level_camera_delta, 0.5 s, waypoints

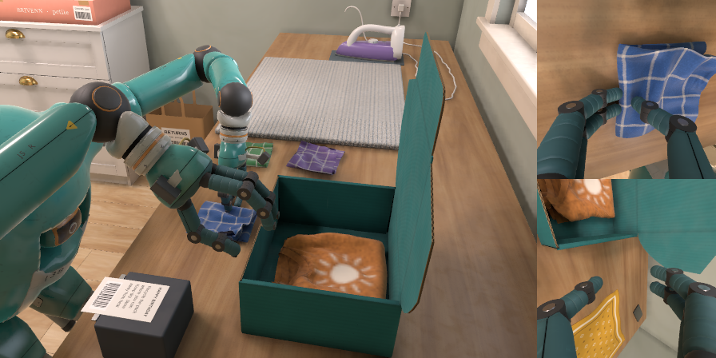R -28 379 484, 75 64 -16, 63 -77 -13, 60, tips 0 -39 145, 12 38 147, -12 38 147. L -88 604 874, -7 97 -21, -30 -22 -93, 11, tips 0 15 145, 12 -13 146, -12 -14 146. Base. Camera 1382, 0 53 85, 100 0 0

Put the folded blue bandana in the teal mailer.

R500500500500500500501t500500500i500500500m500500500 L499502498497500501489t500491500i500508500m500507500 B500500500
